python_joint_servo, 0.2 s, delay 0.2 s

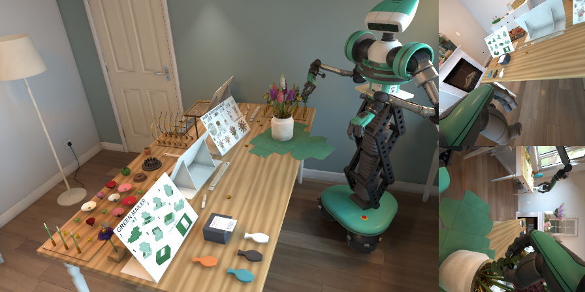R joints -34 17 43 134 79 -80 -109, 298 -348 307, 65 -11 -75, 14 99 -3, 19, tips 15 28 124, 24 60 125, 6 62 125, -10 43 56, -22 42 51. L joints -5 48 6 126 39 -79 23, 419 319 325, 0 0 -100, -100 0 0, 28, tips 15 -25 124, 24 -68 126, 6 -69 125, -10 -40 66, -21 -39 60. Torso joints 449. Base. Camera 1466 1471 1152, -24 -83 -50, -94 32 -9
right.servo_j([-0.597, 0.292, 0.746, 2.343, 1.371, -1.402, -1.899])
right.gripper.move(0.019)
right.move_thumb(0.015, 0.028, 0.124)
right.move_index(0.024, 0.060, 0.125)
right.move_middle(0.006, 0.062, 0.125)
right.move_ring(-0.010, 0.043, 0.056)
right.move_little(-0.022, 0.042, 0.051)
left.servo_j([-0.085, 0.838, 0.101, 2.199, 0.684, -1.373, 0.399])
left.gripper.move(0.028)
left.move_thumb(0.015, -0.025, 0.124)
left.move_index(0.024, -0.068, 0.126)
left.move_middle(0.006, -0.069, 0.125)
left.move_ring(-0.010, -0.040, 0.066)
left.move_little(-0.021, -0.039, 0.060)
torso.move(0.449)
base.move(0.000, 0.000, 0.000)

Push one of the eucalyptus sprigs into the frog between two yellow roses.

right.servo_j([-0.584, 0.299, 0.724, 2.315, 1.358, -1.389, -1.910])
right.gripper.move(0.004)
right.move_thumb(0.015, 0.040, 0.121)
right.move_index(0.023, 0.056, 0.124)
right.move_middle(0.006, 0.053, 0.121)
left.move_ring(-0.010, -0.041, 0.066)
